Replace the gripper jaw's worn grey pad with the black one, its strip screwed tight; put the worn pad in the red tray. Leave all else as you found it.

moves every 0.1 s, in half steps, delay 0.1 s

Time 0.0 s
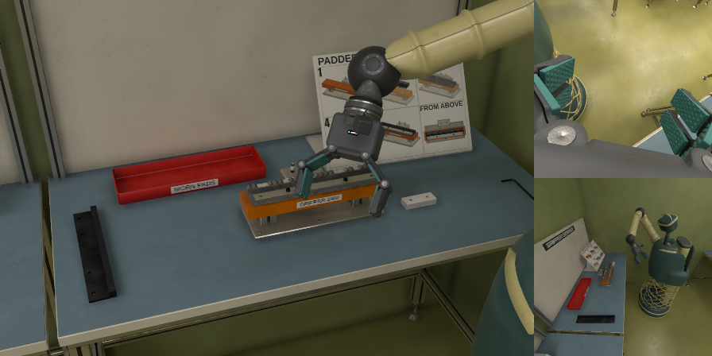C533 R528655467471573438409498540112e660578508

hold
R500498500
R500490500e500490500
R500482500e500480500
R499474499e500472500
R499466499e500466500
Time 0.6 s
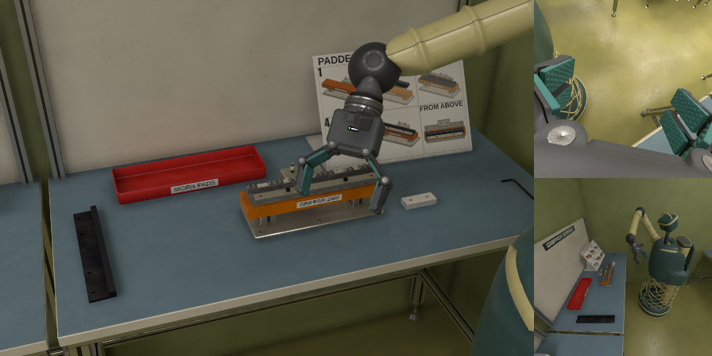C533 R528652467471573438409498540112e660576508

R500456500e501460499
R500450500e503456497
R501450499e502456496
R500456500e501458499
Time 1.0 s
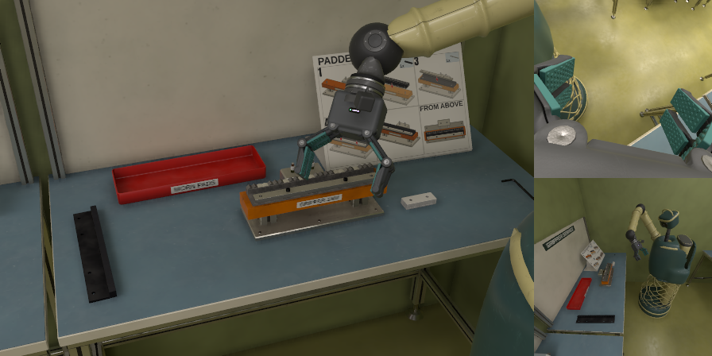C533 R528643467471573438409497540112e660568507

R500462500e499460501
R500462500e499460501
R500458500e500458500
R499456499e500458500
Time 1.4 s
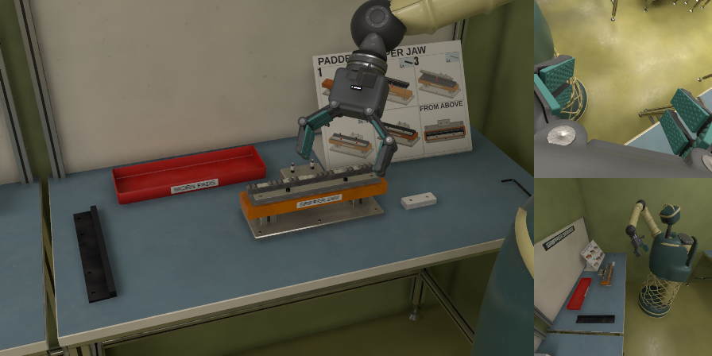C533 R528634467471573438409498540112e660559507

R499458499e500458500
R500460500e500460500
R500460500e500460500
R500462500e500460500
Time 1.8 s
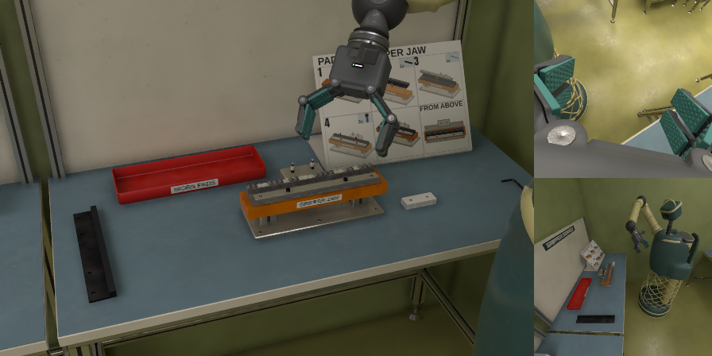C533 R528625467471573438409498540112e660550507

R500460500e500460500
R500460500e500460500
R500462500e500460500
R501460499e500460500
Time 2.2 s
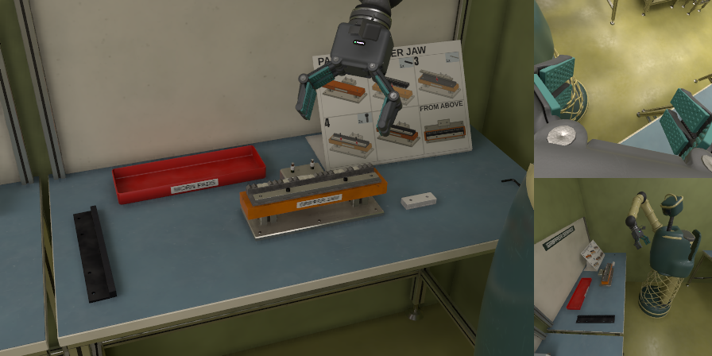C533 R528616467471573438409498540112e660541507

R499460499e499460501
R499458499e500458500
R500458500e500458500
R500460500e501460501
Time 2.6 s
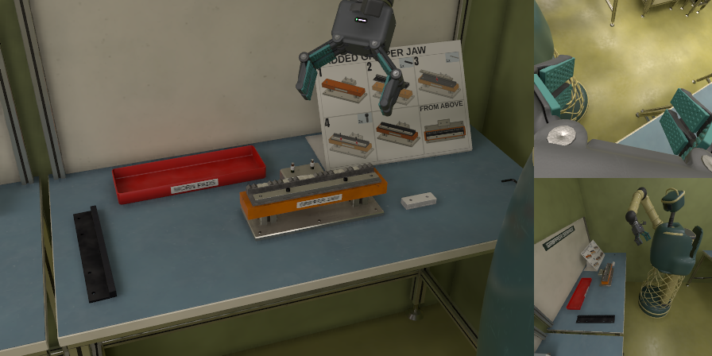C533 R528607467471573438409498540112e660532507

R500460500e500460500
R500460500e500460500
R500458500e500460500
R500460500e500460500
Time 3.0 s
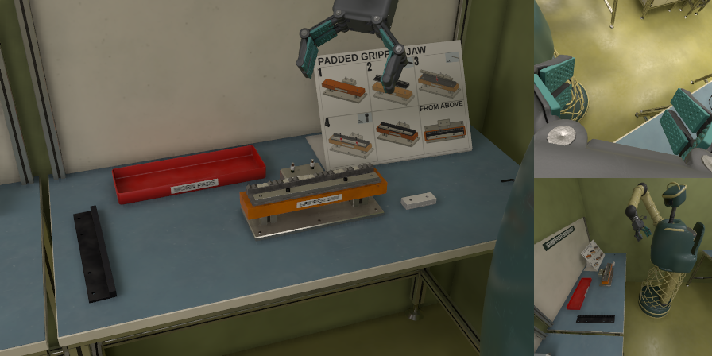C533 R528598467471573438409498540112e660523507

R500462500e500460500
R499466499e499462501
R499472499e497464506
R500482500e498474504
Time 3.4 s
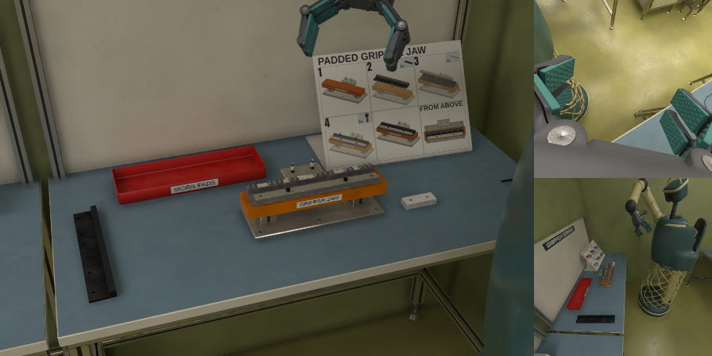C533 R528590467471573438409498540112e660514507

R500490500e500486500
Re501498499
hold
hold
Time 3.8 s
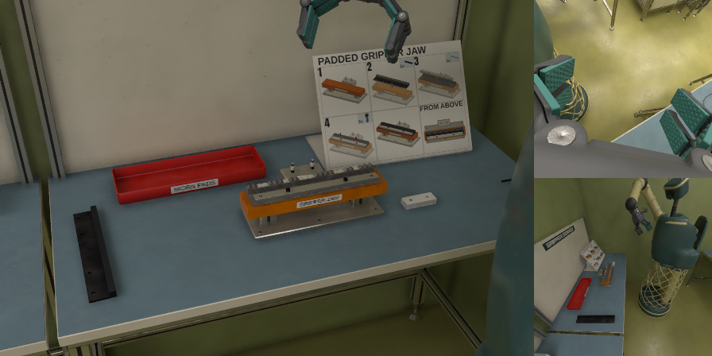C533 R528587467471573438409498540112e659511508

hold
hold
B500500503
B500500511
B500500522
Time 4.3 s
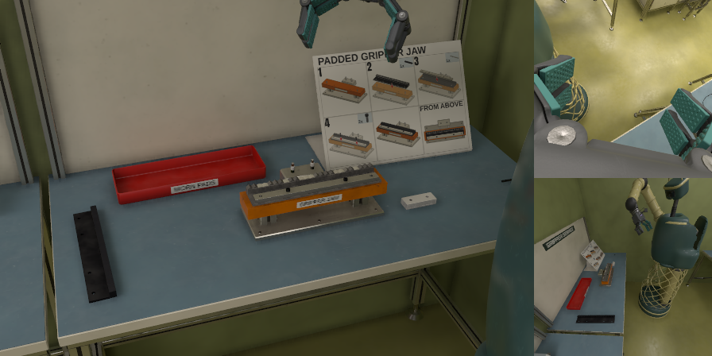C533 R528587467471573438408498540112e659511508

B500500533
B500500543
R497500497 B500500551
B500500559
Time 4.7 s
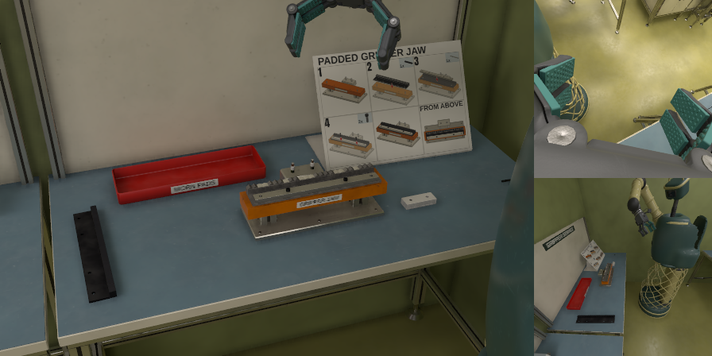C533 R523587458477573436405498531112e650511511

B500500567
B500500572
B500500576
B500500578
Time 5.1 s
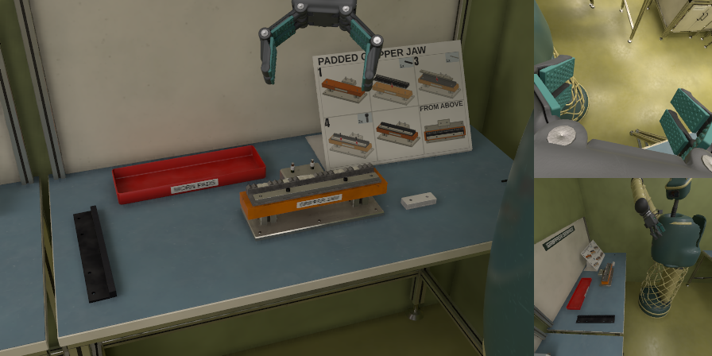C533 R515587437490573432401498512112e629511514

B500500579
B500500578
B500500576
B500500572
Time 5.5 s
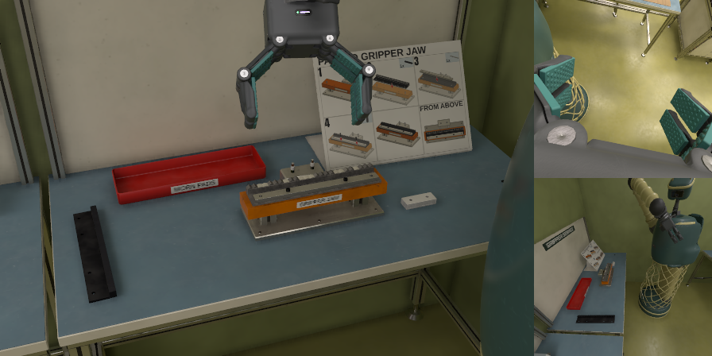C533 R511587411506573432401498488112e604511513

B500500566
B500500560
B500500552
B500500543
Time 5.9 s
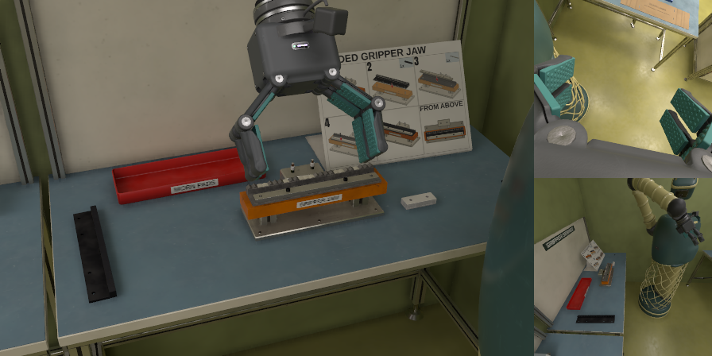C533 R513587388520573435405498468112e583511507

B500500533
B500500522
B500500511
R500498504
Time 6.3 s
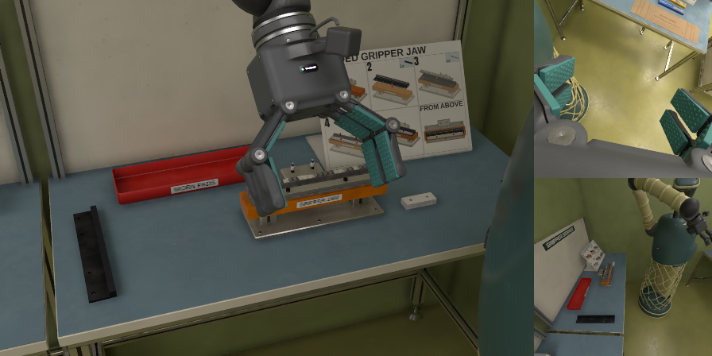C533 R516587377527573437409498459112e573511502

hold
hold
hold
hold
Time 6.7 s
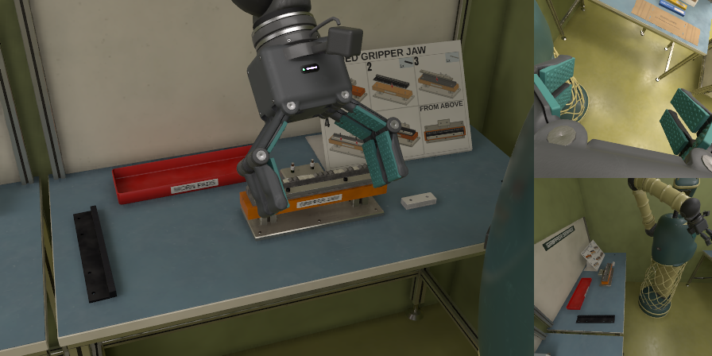C533 R516587377527573437409498458112e573511502

E491502
E469507
E438515
E405523
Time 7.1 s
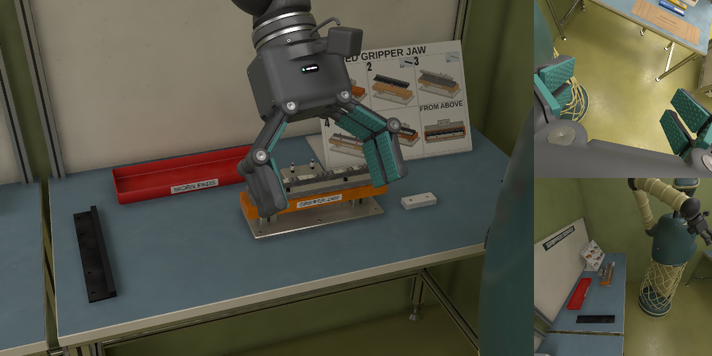C533 R516587377527573437409498458112e573511502

E378529
E361533
E356535
E363533
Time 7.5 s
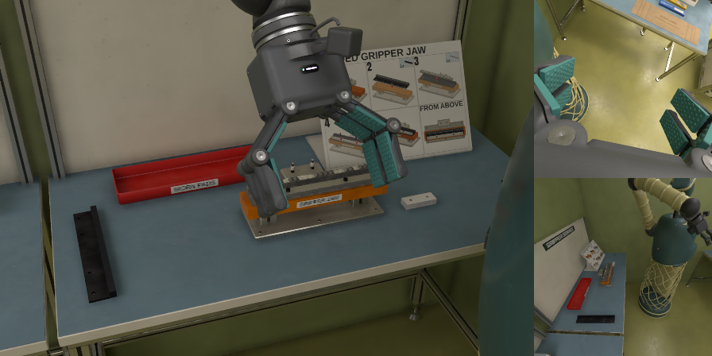C533 R516587377527573437409498458112e573511502

E382528
E412521
E448513
hold
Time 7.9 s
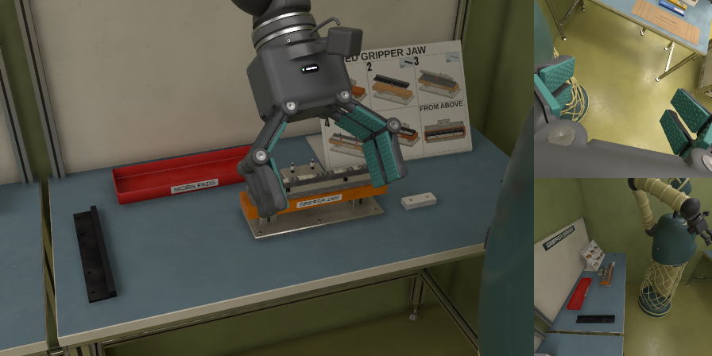C533 R516587377527573437409498458112e573511502

hold
hold
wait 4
R497500501
R492502507498504499500
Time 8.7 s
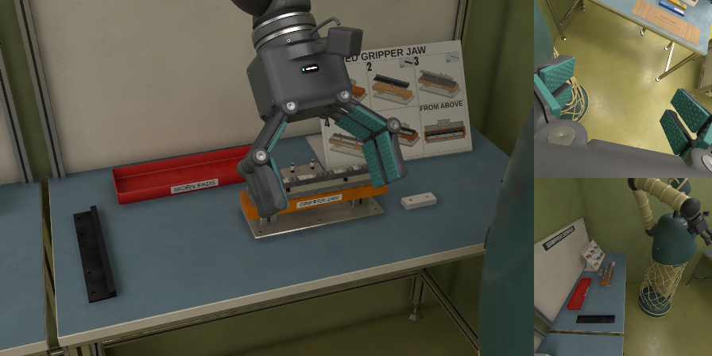C533 R516587377527573437409498458112e573511502

R484506516496510500500e509498512
R476508525493514500500e516496516
R467510537493518500500e518498522
R459514548493524500500e522498529
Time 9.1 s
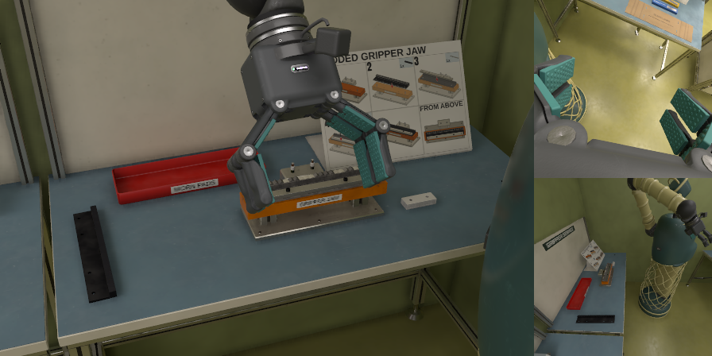C533 R512588380523571433407497464112e574511504

R452518560490528501500e528498532
R445520572488532500500e532498537
R440524588488538500500e536498542
R435528605489544503500e542498547
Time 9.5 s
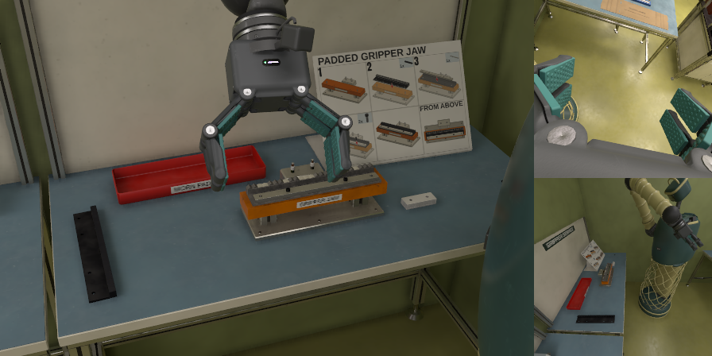C533 R502592393509566425401495484112e579511512

R434534623491550504500e547500550
R434540642492554502500e552502551
R439550661493558500500e556504551
R449558681496562500500e560506553
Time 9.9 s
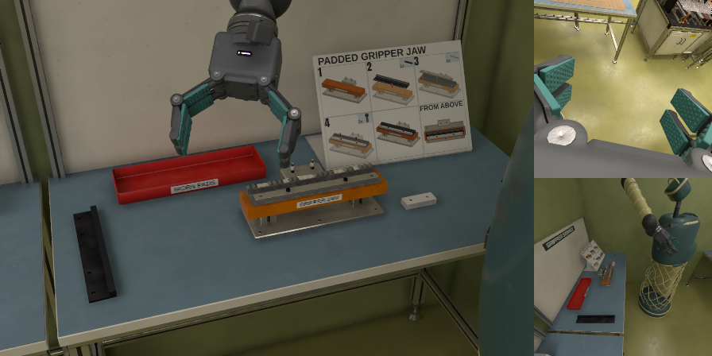C533 R487599419480559422402494521112e589511523

R465568697499566497500e564508553
R485580711501568494500e566510554
R505594715503572488500e565514551
R518604697505576480500
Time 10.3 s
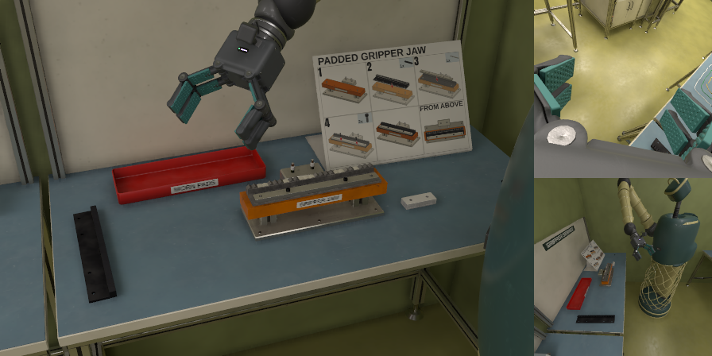C533 R479614462447558438423497564112e602514536

R526606663503576474500
R532602645499576469500
R536592654490584469500e516522532
R538578667483590469500e528534548
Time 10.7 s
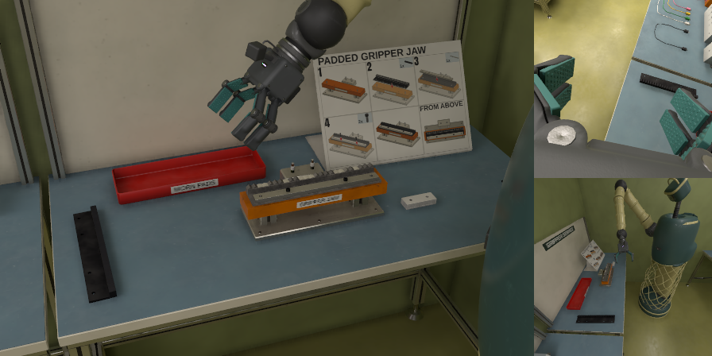C533 R485637500433569472469508595112e610520546

R548572669478592471500e532540553
R563574656476588470500e532542548
R576578633477584468500e532544548
R588578611477578468500e530544545
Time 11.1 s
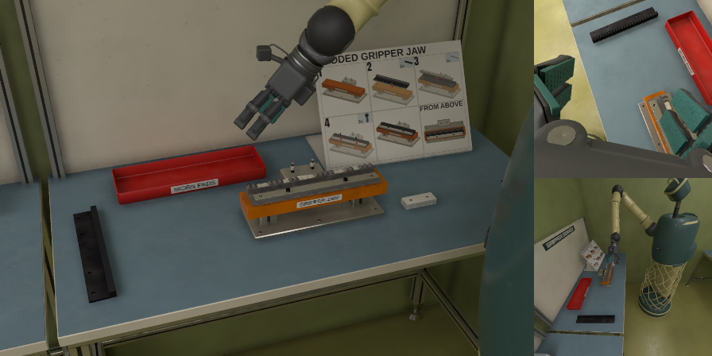C533 R495654536441581502536524590112e617529558

R597576593480574467500e530540540
R599572576480568467500e527540534
R597566556479560469500e524536530
R593556539480552470500e523532527
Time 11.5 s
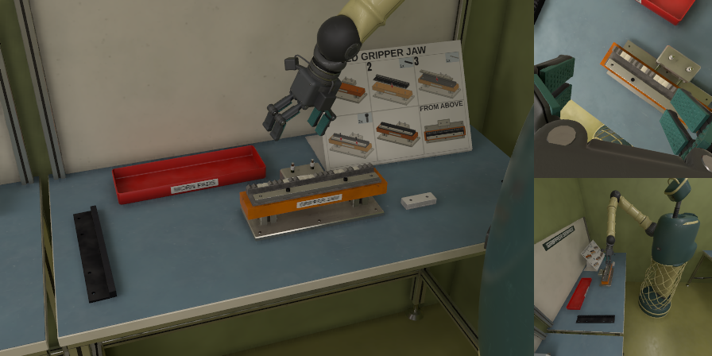C533 R516671557466593512582523552112e625539568

R584548527484546472500e519530523
R572540516486540476500e515528518
R561532510487532479500e513522514
R550524506489524482500e511518513
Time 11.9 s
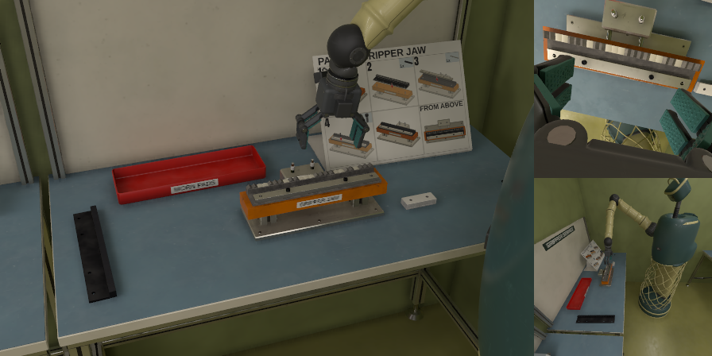C533 R535682564489599506598510517112e630546573

R536518502492518486500e508514509
R522510499496512491500e501508505
R510504499499506495500e499504502
Re498500499
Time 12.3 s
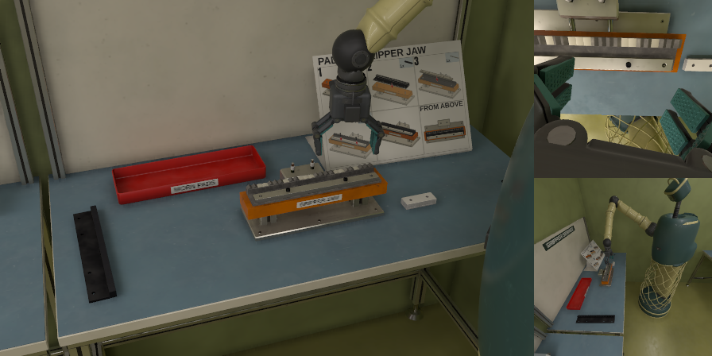C533 R544687564499600500600501502112e633549575

hold
hold
hold
R498512499500500500460
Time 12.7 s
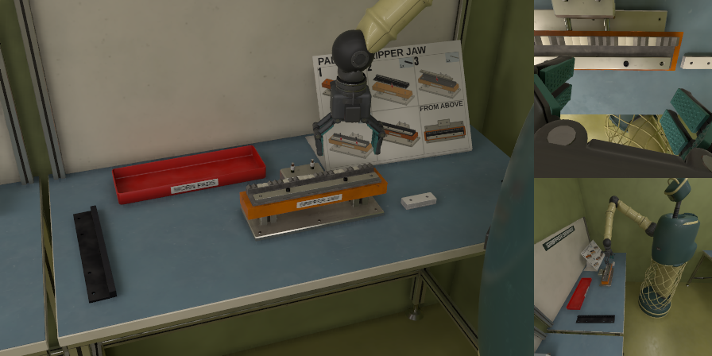C533 R544687564500600500600500501112e633549575

R499528497500500500460
R499552497500502500460
R498566499500502500460
R501562498500500500460
